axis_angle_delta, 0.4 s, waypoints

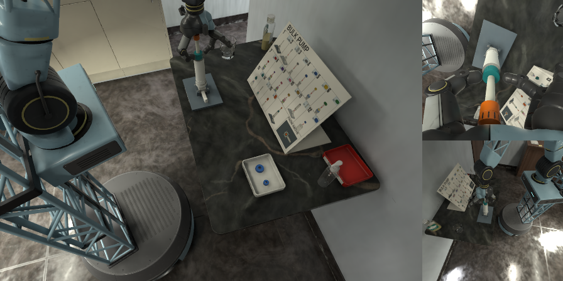R 572 149 948, -1 0 -100, 100 2 -1, 39, tips 0 -32 158, 30 124 157, 0 30 160, -30 124 157. Camera 202 -561 1551, 27 48 -83, 84 -54 -4

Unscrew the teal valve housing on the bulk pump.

position: -0.1 -0.1 0.0; rotation: 0.00 0.00 -1.00 45.6; gripper: 3.9; thumb: 0.0 0.0 0.0; index: 0.0 0.0 0.0; middle: 0.0 0.0 0.0; ring: 0.0 0.0 0.0
